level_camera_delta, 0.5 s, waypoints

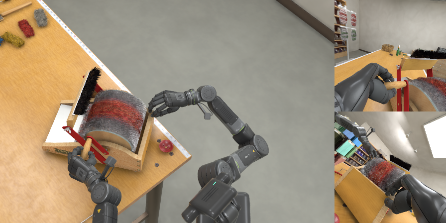R 40 1424 896, -76 61 -24, -58 -79 -19, 10, tips 16 36 123, 22 57 126, 4 67 125, -13 63 122, -28 56 109. L -197 1301 655, 3 60 80, 96 20 -19, 17, tips 16 -32 124, 22 -63 126, 4 -64 126, -12 -56 122, -28 -59 109. Camera 1541, 5 84 54, 100 -6 0

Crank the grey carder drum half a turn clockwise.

R498505499500500499490t499504499i499494498m500499500r500499500l500500500 L567491487500500500485t502475490i498518493m500510496r500500500l501500500
